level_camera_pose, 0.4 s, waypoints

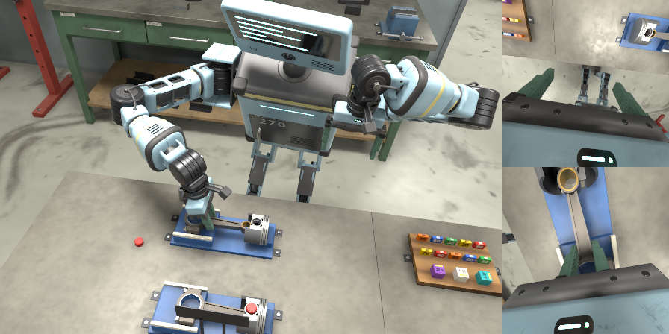R -71 866 668, 25 97 -4, -14 -1 -99, 26. L 276 623 721, 0 100 0, -97 0 24, 110. Base. Camera 1774, 3 70 72, 100 -5 0
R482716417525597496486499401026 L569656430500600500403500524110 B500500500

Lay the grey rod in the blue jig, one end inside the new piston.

R485716417525597496486499401000
